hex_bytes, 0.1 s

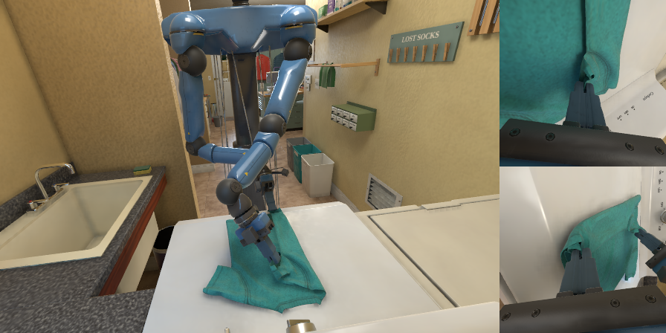R 49 507 743, 14 62 -77, 7 -78 -62, 2. L 32 496 482, 51 78 -37, 79 -59 -17, 2. Base. Camera 1478, -3 40 91, 100 7 0

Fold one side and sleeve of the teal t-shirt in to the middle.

800800800800800800FD37FF7FD7FA800800800FFF800800800
